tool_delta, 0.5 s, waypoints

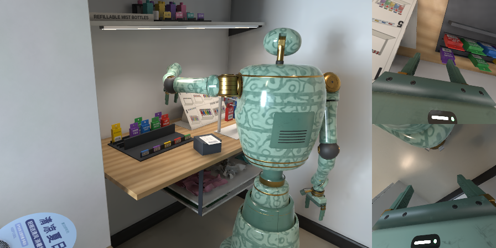R 746 1032 1431, 0 100 0, -27 0 96, 110. L -91 488 1828, -10 99 9, -70 -1 -71, 66. Base. Camera 1500, 0 33 94, 100 -1 0

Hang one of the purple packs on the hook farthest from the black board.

R500500500 L457567547500497499500 B500500500
